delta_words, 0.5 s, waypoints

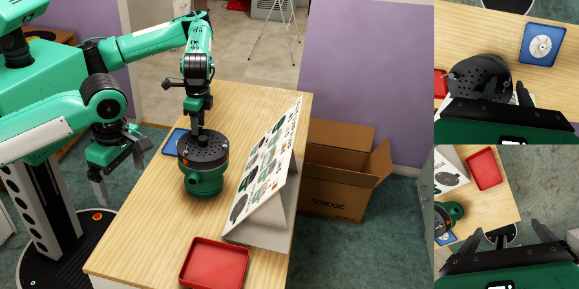R -199 554 561, 1 100 0, -45 0 -89, 110. L -56 676 930, 0 100 0, 30 0 95, 44. Base. Camera 873, 0 63 78, 100 -1 0

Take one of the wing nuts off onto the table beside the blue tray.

R right 0 tipaway 0 L right 0 cw 17 close 44 B500500500
